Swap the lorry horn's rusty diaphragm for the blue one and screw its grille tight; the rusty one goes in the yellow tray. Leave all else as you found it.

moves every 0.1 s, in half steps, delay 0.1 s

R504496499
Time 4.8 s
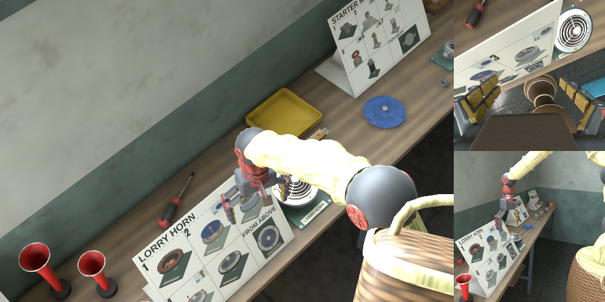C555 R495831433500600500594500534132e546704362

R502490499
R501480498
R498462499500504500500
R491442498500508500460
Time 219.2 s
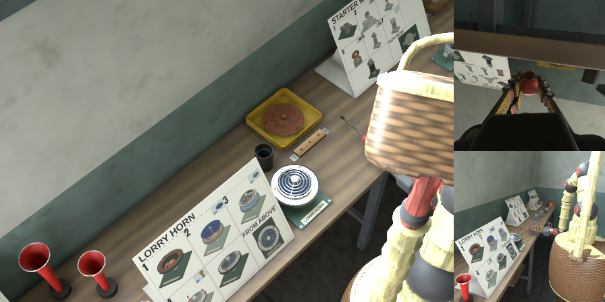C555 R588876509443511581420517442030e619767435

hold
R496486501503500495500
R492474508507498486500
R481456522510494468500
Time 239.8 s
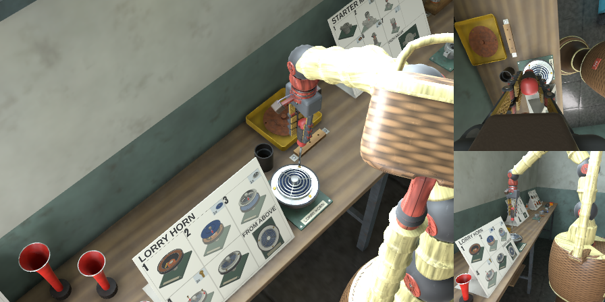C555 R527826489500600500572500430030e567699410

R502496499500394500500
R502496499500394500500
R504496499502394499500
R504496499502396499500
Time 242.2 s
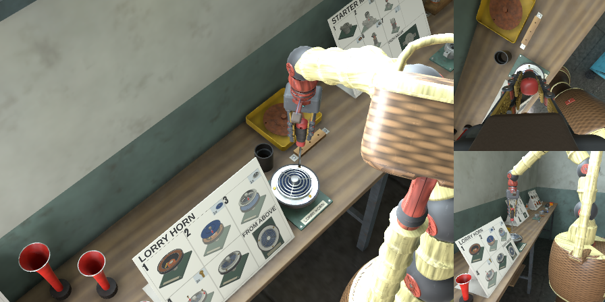C555 R527827489501600500591499458030e567700411

R501500498501606502500
R502500499501606502500
R502500499501608504500
R502500499501608504500
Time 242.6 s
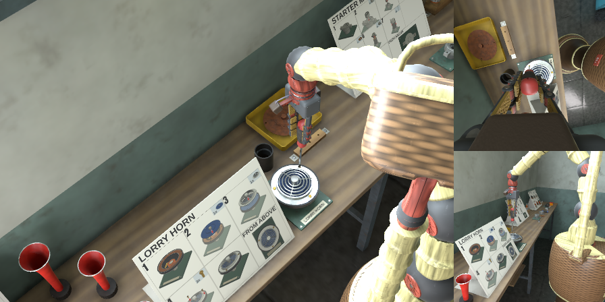C555 R527827489501600500533499406030e567700411

R501500498502608501500
R501500498502608501500
R502500499502608501500
R502498499501600504500
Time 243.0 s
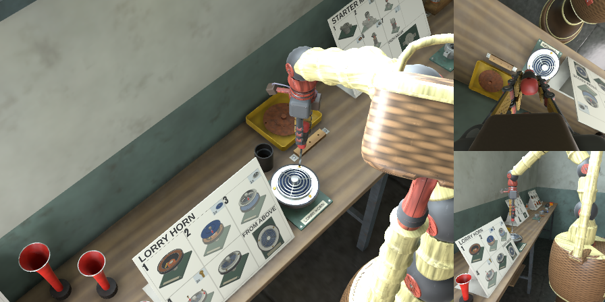C555 R526827488501600500455500411030e567700411

R504494501501556502500
R504488499502504501500
R502488499502452501500
R501490498501414502500
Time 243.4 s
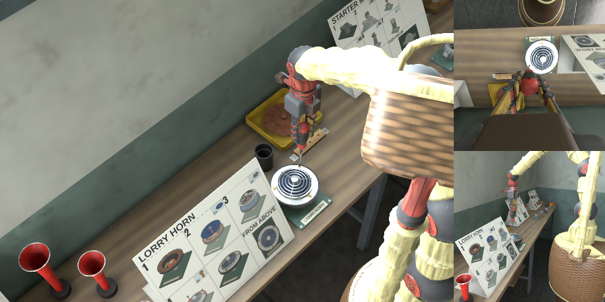C555 R527826489500600500433500426030e567699410

R503496497500398500500
R504496501500396500500
R504496499499396498500
R504496499500394500500
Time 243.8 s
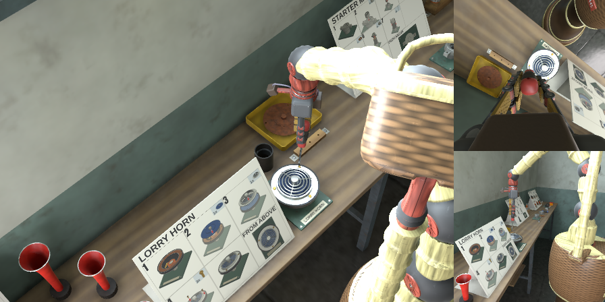C555 R527826489500600500501500400030e567699410

R504498499500394500500
R504496499500394500500
R502496499500394500500
R502496499500394500500
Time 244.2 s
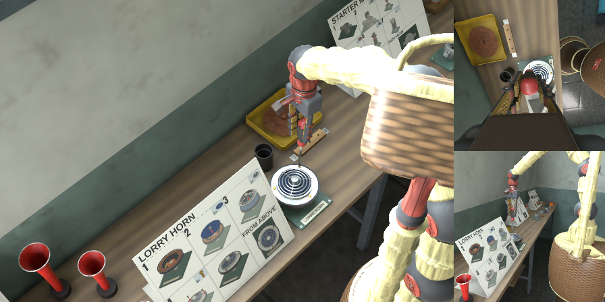C555 R527826489500600500572500430030e567699410

R504498499500396500500
R504496499500396500500
R502496499502394499500
R502496499502394499500
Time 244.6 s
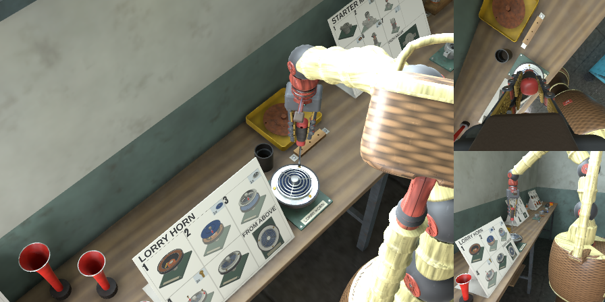C555 R527826489500600500600500492030e567700410

R501496498500394500500
R502496499500402500500
R504496499500438500500
R504498499
